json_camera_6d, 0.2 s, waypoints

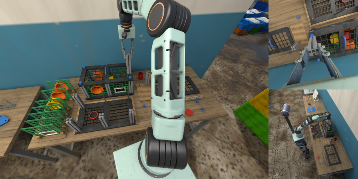R -43 -241 733, 1 64 77, -99 13 -10, 31. Base. Head -20 50. Camera 817, 0 -64 -77
{"arm": {"position": [-0.043, -0.241, 0.733], "rotation": [0.167, 0.758, -0.630, -0.986, 0.134, -0.101], "gripper": 0.031}, "base": [0.000, 0.000, 0.000], "head": [-0.349, 0.874]}

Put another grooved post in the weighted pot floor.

{"arm": {"position": [-0.094, -0.214, 0.708], "rotation": [0.167, 0.756, -0.633, -0.986, 0.132, -0.102], "gripper": 0.018}, "base": [0.000, 0.000, 0.000], "head": [-0.348, 0.874]}
